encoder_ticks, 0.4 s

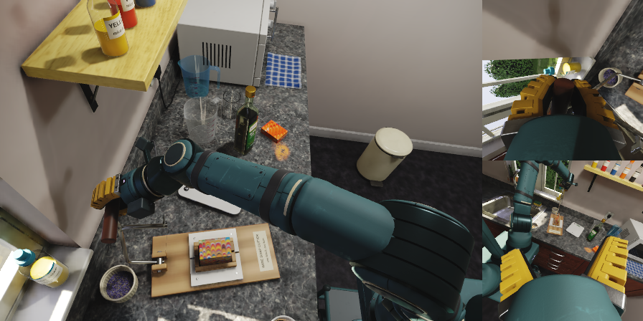R joints -13 -7 -7 109 51 90 57, 347 -84 1442, -21 93 -31, 87 32 38, 87. L joints -53 -10 -115 94 94 -41 1, 157 813 1258, -20 80 -57, 14 -55 -82, 18. Torso joints 183. Camera -76 570 1773, 59 0 -81, 10 -99 7
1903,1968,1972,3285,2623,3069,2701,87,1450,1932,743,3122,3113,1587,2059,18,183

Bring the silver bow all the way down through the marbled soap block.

1902,1967,1973,3285,2623,3069,2702,87,1481,2136,710,3283,3223,1666,2136,16,183
